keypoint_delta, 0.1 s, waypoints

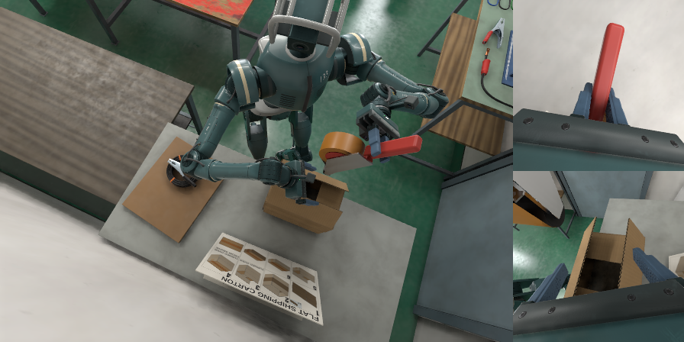R 216 855 232, 74 67 -1, 0 0 -100, 108. L 307 572 233, -21 -29 -93, -81 -48 33, 22. Base. Camera 1162, 3 95 31, 100 -3 0

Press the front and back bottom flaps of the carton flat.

R501513503501500498498500498 L493552519518509494483488508 B500500500
